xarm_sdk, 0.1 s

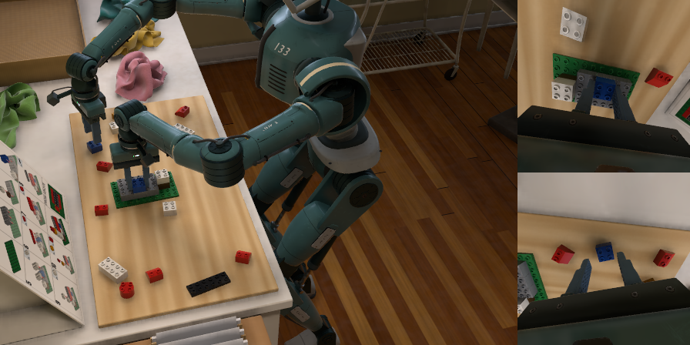R 582 -117 869, 0 0 -100, 33 -94 0, 46. L 493 96 857, 0 0 -100, 100 4 0, 31. Base. Camera 584 1429 2035, -22 -72 -66, -96 27 3
right.set_servo_cartesian([582.4, -117.1, 868.9, 179.9, 0.1, 19.2])
right.set_gripper_position(352)
left.set_servo_cartesian([492.6, 96.1, 857.3, 179.8, -0.2, 92.4])
left.set_gripper_position(236)
base.move(0.0, 0.0, 0.0)

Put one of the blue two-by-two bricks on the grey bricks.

right.set_servo_cartesian([583.8, -117.0, 867.5, 179.9, 0.2, 19.3])
left.set_servo_cartesian([492.7, 95.9, 844.4, 180.0, -0.3, 92.4])
left.set_gripper_position(135)
base.move(0.1, 0.0, 0.0)
